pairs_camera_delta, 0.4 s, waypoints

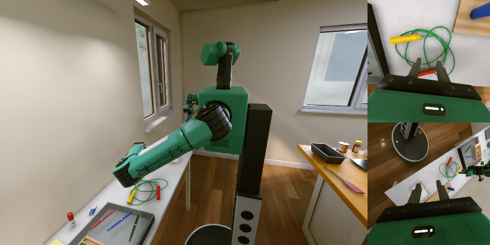R 36 -17 1333, -8 97 -23, -53 -24 -81, 40. L -289 362 1069, 1 95 32, 37 -30 88, 40. Base. Camera 1606, -1 -95 -31

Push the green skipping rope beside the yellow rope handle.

R: position x=-1 y=+1 z=+0 | L: position x=+11 y=+51 z=+38 rotation rx=+0.0 ry=-0.2 rz=-0.1 grip=-40 | base forward=+0 left=+0 turn_left=+0.0
